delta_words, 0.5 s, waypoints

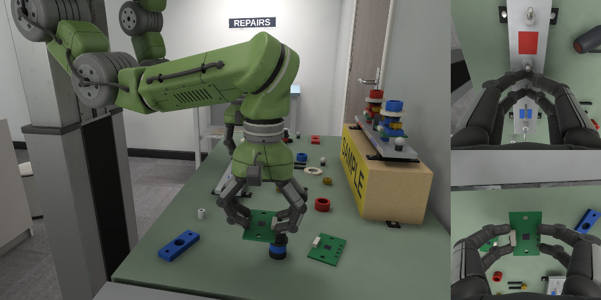R 55 284 442, 1 100 0, -97 0 23, 38, tips 18 -29 132, 18 24 129, -18 29 131, -18 -29 131. L 40 307 858, 0 100 -1, 98 0 -22, 0, tips 18 6 146, 18 -7 147, -18 -5 146, -18 7 146. Base. Camera 366, -1 33 95, 100 2 0

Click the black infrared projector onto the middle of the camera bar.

R left 1 up 1 tipaway 0 close 1t500501500i500500500m500495498r500504499 L right 2 up 35 near 1 tipaway 1 open 24t500517500i500484500m500486500r500512500 B500500500
